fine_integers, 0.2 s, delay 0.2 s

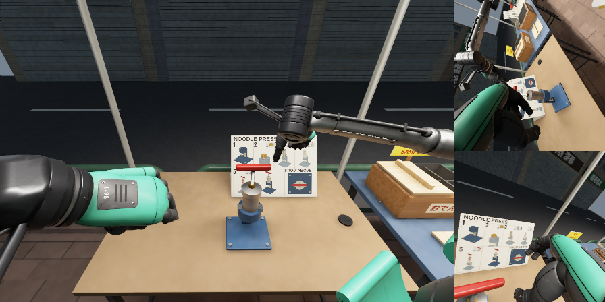R 414 -425 410, 30 -11 -95, 39 -89 22, 60, tips 15 9 124, 23 84 125, 6 85 125, -10 40 66, -22 39 59. L 324 -50 434, 48 -14 -87, 27 96 -1, 11, tips 15 -28 124, 15 -65 125, 6 -43 74, -10 -40 66, -21 -39 60. Base. Head -30 31. Camera 79 -46 699, 74 -43 -52, -50 -86 0
41421,-42458,40977,28718,6354,4151,5997,1530,946,12406,2342,8436,12533,619,8452,12537,-962,4000,6618,-2158,3878,5931,32407,-4992,43376,3507,25969,-1094,1100,1538,-2815,12417,1513,-6535,12518,621,-4295,7354,-990,-4010,6601,-2122,-3884,5977,0,0,0,-5263,5456

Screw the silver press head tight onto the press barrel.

39882,-44029,41706,27803,7144,5239,6028,1512,920,12404,2351,8419,12532,629,8478,12470,-968,4011,6661,-2096,3880,5934,32430,-4977,43378,3503,25964,-1082,1134,1527,-2782,12414,1499,-6500,12510,659,-4310,7325,-995,-4011,6550,-2094,-3877,5983,-1,-6,-1,-5257,5458
